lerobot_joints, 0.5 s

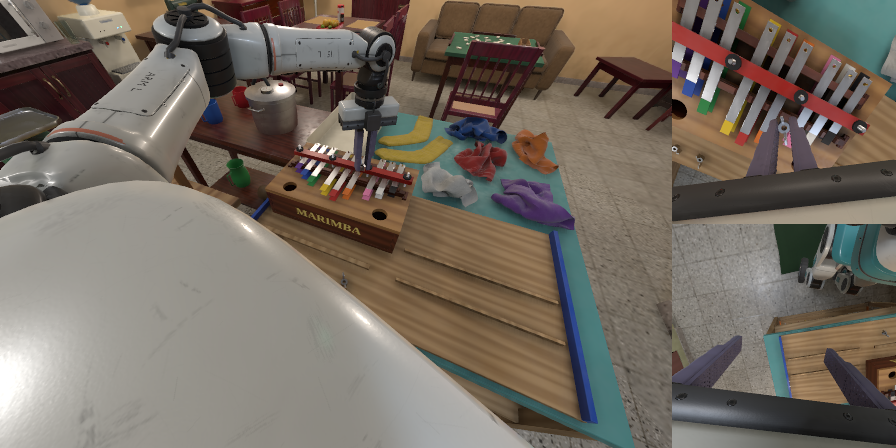R joints 5 136 27 103 -36 103 -151, 304 -318 497, 0 0 -100, 0 100 0, 128. L joints 100 45 -106 71 -80 85 78, 558 340 195, -1 -1 -100, 81 -58 0, 17. Torso joints 379. Base. Head 42 52. Camera 126 51 581, 46 41 -78, 67 -74 0
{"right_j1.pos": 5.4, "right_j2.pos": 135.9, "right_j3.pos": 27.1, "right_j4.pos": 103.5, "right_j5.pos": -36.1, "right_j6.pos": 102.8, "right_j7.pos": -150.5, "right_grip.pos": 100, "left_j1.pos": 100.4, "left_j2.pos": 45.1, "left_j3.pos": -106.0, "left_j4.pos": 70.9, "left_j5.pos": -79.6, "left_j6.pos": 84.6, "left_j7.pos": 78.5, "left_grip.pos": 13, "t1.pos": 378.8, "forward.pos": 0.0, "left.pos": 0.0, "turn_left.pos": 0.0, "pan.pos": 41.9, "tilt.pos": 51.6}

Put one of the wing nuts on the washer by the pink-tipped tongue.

{"right_j1.pos": 5.5, "right_j2.pos": 135.7, "right_j3.pos": 27.0, "right_j4.pos": 103.7, "right_j5.pos": -36.2, "right_j6.pos": 102.7, "right_j7.pos": -150.4, "right_grip.pos": 100, "left_j1.pos": 97.6, "left_j2.pos": 35.7, "left_j3.pos": -106.1, "left_j4.pos": 52.1, "left_j5.pos": -77.8, "left_j6.pos": 84.8, "left_j7.pos": 93.4, "left_grip.pos": 0, "t1.pos": 379.9, "forward.pos": 0.0, "left.pos": 0.0, "turn_left.pos": 0.0, "pan.pos": 41.8, "tilt.pos": 51.6}
